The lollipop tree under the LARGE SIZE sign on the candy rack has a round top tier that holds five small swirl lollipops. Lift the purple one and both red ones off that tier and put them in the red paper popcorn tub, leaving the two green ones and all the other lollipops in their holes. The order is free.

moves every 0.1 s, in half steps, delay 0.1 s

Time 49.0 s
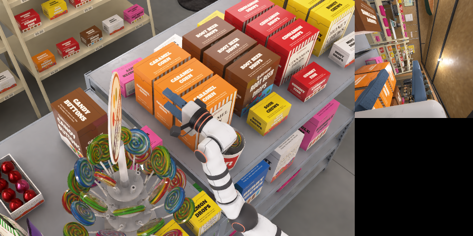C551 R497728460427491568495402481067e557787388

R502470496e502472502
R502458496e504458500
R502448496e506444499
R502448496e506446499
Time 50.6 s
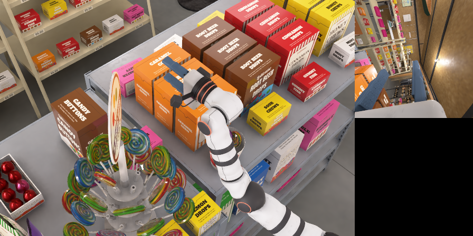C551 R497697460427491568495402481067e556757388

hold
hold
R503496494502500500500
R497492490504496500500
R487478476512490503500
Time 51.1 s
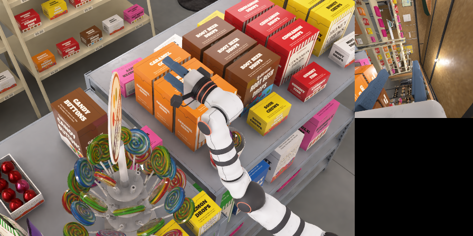C551 R497697459427490568495402481067e556756388

R473458454523484509500
R460438429535478514500
R455420402544474521500
R464404381552472533500
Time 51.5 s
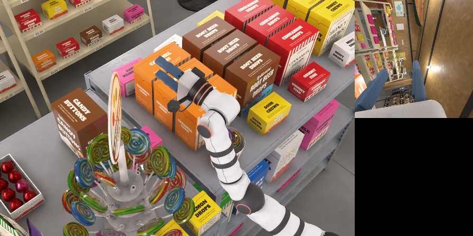C551 R489686448420471553507408461067e555756385

R480392363555474543500
R505388356554478555500
R535392357544486566500
R562404373529496574500
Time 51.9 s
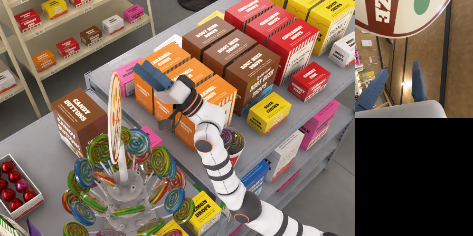C551 R486663419432429520544439434067e552756377

R581426399511504578500
R589452430489510573500
R581484461468514563500
R563516492448514546500
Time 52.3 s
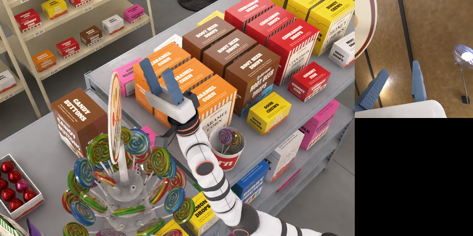C551 R502649400481404520564472429067e549756368

R534542506436512527500
R505562509431508508500
R480578502431502492500
R463586491436496478500
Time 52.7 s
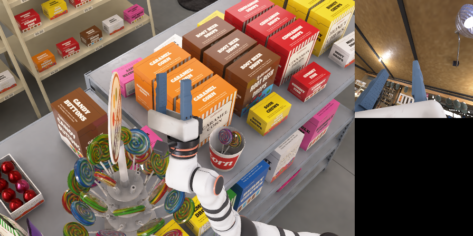C551 R506660402497424565564449442067e547758359

R456582481445490469500
R455574474456488466500
R463562471466488468500
R475546475477490475500
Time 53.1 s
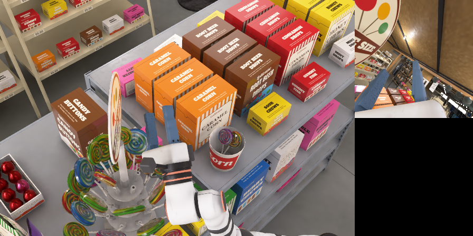C551 R496678398477457587550418472067e547758353

R486526482488492484500
R495510491495496493500
R500502496
hold
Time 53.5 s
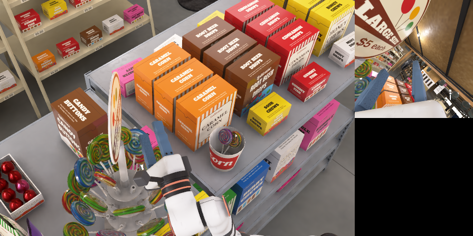C551 R493683395469468589542411482067e547758352

hold
hold
hold
R503502494496498502464
